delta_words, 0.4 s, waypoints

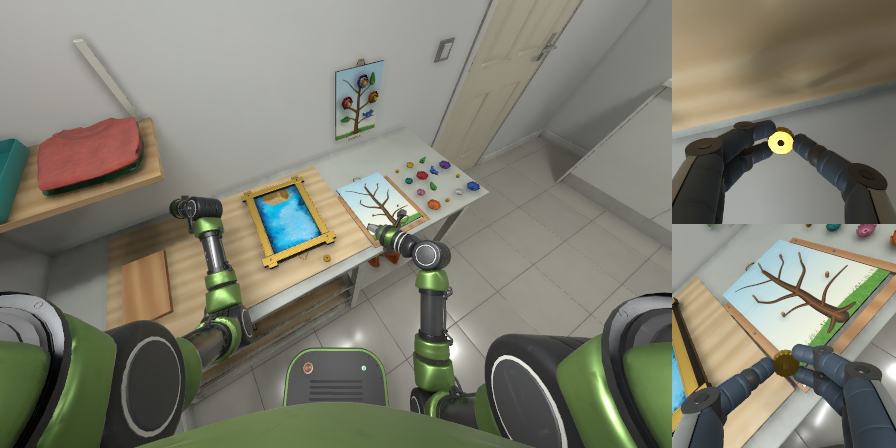R 152 634 422, -7 70 71, 95 26 -17, 15, tips 0 -17 144, 12 16 146, -12 15 145. L -529 654 537, -34 69 64, -94 -23 -25, 15, tips 0 16 143, 12 -16 146, -12 -17 146. Base. Head 0 55. Camera 1538, 0 82 57, 100 0 0

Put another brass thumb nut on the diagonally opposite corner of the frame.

R left 129 down 10 away 7 tipnear 25 ccw 22 tipright 12 close 15t500519492i500481492m500485494 L right 109 up 3 away 68 tipnear 21 ccw 1 tipright 19 close 15t500482492i500516494m500516494 B500500500 E500500
